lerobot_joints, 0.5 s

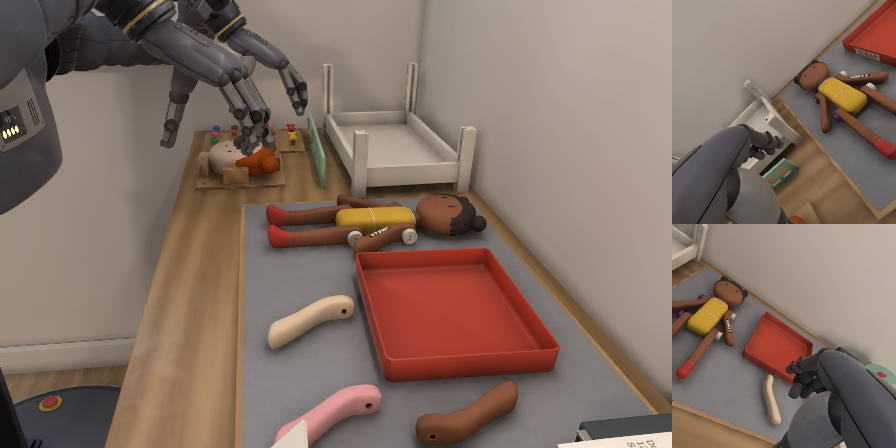R joints 107 44 -77 132 79 -98 85, 424 -123 1012, 0 0 -100, 100 0 0, 86, tips 15 -12 123, 18 105 124, 5 73 118, -12 83 122, -27 92 108. L joints 69 60 -48 135 65 -100 63, 442 225 955, 0 0 -100, -100 0 0, 96, tips 15 12 123, 21 -106 124, 4 -106 125, -13 -107 122, -28 -104 102. Torso joints 569. Base. Camera 551 -733 1217, 2 89 -46, 100 -1 2
{"right_j1.pos": 107.1, "right_j2.pos": 44.5, "right_j3.pos": -77.1, "right_j4.pos": 131.9, "right_j5.pos": 78.6, "right_j6.pos": -98.3, "right_j7.pos": 85.0, "right_grip.pos": 90, "right_thumb_x.pos": 15.0, "right_thumb_y.pos": -12.0, "right_thumb_z.pos": 123.1, "right_index_x.pos": 18.3, "right_index_y.pos": 105.5, "right_index_z.pos": 124.1, "right_middle_x.pos": 4.7, "right_middle_y.pos": 72.6, "right_middle_z.pos": 118.3, "right_ring_x.pos": -12.4, "right_ring_y.pos": 83.3, "right_ring_z.pos": 121.7, "right_little_x.pos": -27.1, "right_little_y.pos": 92.3, "right_little_z.pos": 107.5, "left_j1.pos": 69.4, "left_j2.pos": 60.2, "left_j3.pos": -47.5, "left_j4.pos": 135.5, "left_j5.pos": 64.7, "left_j6.pos": -100.0, "left_j7.pos": 62.8, "left_grip.pos": 100, "left_thumb_x.pos": 15.1, "left_thumb_y.pos": 12.0, "left_thumb_z.pos": 123.1, "left_index_x.pos": 21.1, "left_index_y.pos": -105.7, "left_index_z.pos": 124.2, "left_middle_x.pos": 4.0, "left_middle_y.pos": -106.2, "left_middle_z.pos": 125.3, "left_ring_x.pos": -12.5, "left_ring_y.pos": -106.9, "left_ring_z.pos": 121.5, "left_little_x.pos": -28.1, "left_little_y.pos": -104.4, "left_little_z.pos": 102.2, "t1.pos": 569.0, "forward.pos": 0.0, "left.pos": 0.0, "turn_left.pos": 0.0}

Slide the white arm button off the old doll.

{"right_j1.pos": 107.1, "right_j2.pos": 44.5, "right_j3.pos": -77.2, "right_j4.pos": 131.9, "right_j5.pos": 78.5, "right_j6.pos": -98.3, "right_j7.pos": 85.0, "right_grip.pos": 75, "right_thumb_x.pos": 14.9, "right_thumb_y.pos": -12.0, "right_thumb_z.pos": 123.1, "right_index_x.pos": 15.0, "right_index_y.pos": 105.7, "right_index_z.pos": 124.2, "right_middle_x.pos": 6.5, "right_middle_y.pos": 43.9, "right_middle_z.pos": 74.2, "right_ring_x.pos": -10.3, "right_ring_y.pos": 40.2, "right_ring_z.pos": 69.8, "right_little_x.pos": -20.7, "right_little_y.pos": 39.1, "right_little_z.pos": 61.0, "left_j1.pos": 69.4, "left_j2.pos": 60.2, "left_j3.pos": -47.5, "left_j4.pos": 135.5, "left_j5.pos": 64.7, "left_j6.pos": -100.0, "left_j7.pos": 62.8, "left_grip.pos": 100, "left_thumb_x.pos": 15.1, "left_thumb_y.pos": 12.0, "left_thumb_z.pos": 123.1, "left_index_x.pos": 21.1, "left_index_y.pos": -105.7, "left_index_z.pos": 124.2, "left_middle_x.pos": 4.0, "left_middle_y.pos": -106.2, "left_middle_z.pos": 125.3, "left_ring_x.pos": -12.5, "left_ring_y.pos": -106.9, "left_ring_z.pos": 121.5, "left_little_x.pos": -28.1, "left_little_y.pos": -104.4, "left_little_z.pos": 102.2, "t1.pos": 569.0, "forward.pos": -0.1, "left.pos": 0.0, "turn_left.pos": 0.0}
